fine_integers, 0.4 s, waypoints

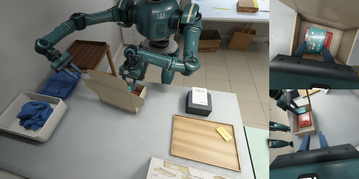R 591 -246 219, 1 72 -70, 100 -1 1, 30. L 491 4 110, 33 -1 -94, -1 -100 1, 53. Base. Camera 914 293 734, -52 -32 -79, -42 91 -9
59070,-24646,21921,-17565,-17516,-7522,2953,49128,389,10959,30846,-87,5262,5305,0,0,0

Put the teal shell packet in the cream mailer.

59085,-24620,21998,-17575,-17502,-7515,2953,48899,-1493,5134,30758,-82,5299,4440,4,6,3
